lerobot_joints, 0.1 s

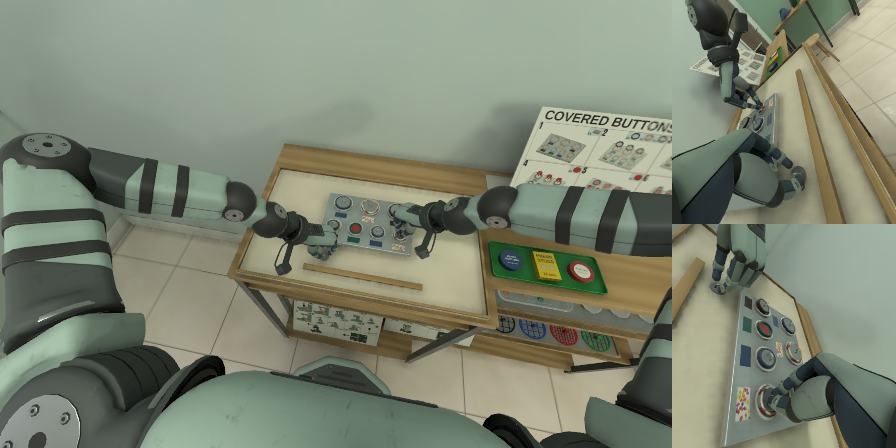R joints 108 36 50 110 24 11 -69, 493 -89 46, 1 0 -100, 69 73 1, 0, tips 12 33 104, 14 43 105, 6 38 52, -8 36 46. L joints 106 45 49 122 21 10 -86, 408 92 28, -1 -1 -100, -46 89 -1, 7, tips 13 -25 104, 13 -54 105, 5 -36 62, -8 -34 55. Torso joints 753. Base. Head 10 57. Camera 120 12 624, 54 9 -84, 17 -98 0
{"right_j1.pos": 107.9, "right_j2.pos": 36.1, "right_j3.pos": 50.3, "right_j4.pos": 109.9, "right_j5.pos": 23.7, "right_j6.pos": 10.7, "right_j7.pos": -68.9, "right_grip.pos": 0, "right_thumb_x.pos": 12.2, "right_thumb_y.pos": 32.9, "right_thumb_z.pos": 104.5, "right_index_x.pos": 13.9, "right_index_y.pos": 43.3, "right_index_z.pos": 105.3, "right_middle_x.pos": 5.7, "right_middle_y.pos": 37.9, "right_middle_z.pos": 52.5, "right_ring_x.pos": -8.3, "right_ring_y.pos": 35.9, "right_ring_z.pos": 46.4, "left_j1.pos": 105.7, "left_j2.pos": 44.5, "left_j3.pos": 48.5, "left_j4.pos": 122.2, "left_j5.pos": 20.6, "left_j6.pos": 9.6, "left_j7.pos": -86.0, "left_grip.pos": 9, "left_thumb_x.pos": 12.9, "left_thumb_y.pos": -25.3, "left_thumb_z.pos": 104.2, "left_index_x.pos": 13.0, "left_index_y.pos": -53.6, "left_index_z.pos": 105.3, "left_middle_x.pos": 4.9, "left_middle_y.pos": -36.3, "left_middle_z.pos": 62.2, "left_ring_x.pos": -8.1, "left_ring_y.pos": -33.6, "left_ring_z.pos": 55.2, "t1.pos": 753.5, "forward.pos": 0.0, "left.pos": 0.0, "turn_left.pos": 0.0, "pan.pos": 10.0, "tilt.pos": 57.0}

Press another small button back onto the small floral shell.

{"right_j1.pos": 107.5, "right_j2.pos": 35.7, "right_j3.pos": 50.1, "right_j4.pos": 109.4, "right_j5.pos": 23.8, "right_j6.pos": 10.5, "right_j7.pos": -68.8, "right_grip.pos": 0, "right_thumb_x.pos": 13.5, "right_thumb_y.pos": 44.1, "right_thumb_z.pos": 100.6, "right_index_x.pos": 15.7, "right_index_y.pos": 32.6, "right_index_z.pos": 101.3, "right_middle_x.pos": 5.7, "right_middle_y.pos": 37.9, "right_middle_z.pos": 52.4, "right_ring_x.pos": -8.2, "right_ring_y.pos": 35.4, "right_ring_z.pos": 46.8, "left_j1.pos": 105.7, "left_j2.pos": 44.4, "left_j3.pos": 48.6, "left_j4.pos": 121.9, "left_j5.pos": 20.6, "left_j6.pos": 9.3, "left_j7.pos": -85.9, "left_grip.pos": 9, "left_thumb_x.pos": 12.8, "left_thumb_y.pos": -25.5, "left_thumb_z.pos": 104.1, "left_index_x.pos": 13.1, "left_index_y.pos": -53.7, "left_index_z.pos": 104.8, "left_middle_x.pos": 4.8, "left_middle_y.pos": -36.3, "left_middle_z.pos": 62.3, "left_ring_x.pos": -8.1, "left_ring_y.pos": -33.6, "left_ring_z.pos": 55.3, "t1.pos": 752.8, "forward.pos": -0.1, "left.pos": 0.2, "turn_left.pos": 0.0, "pan.pos": 10.0, "tilt.pos": 57.0}
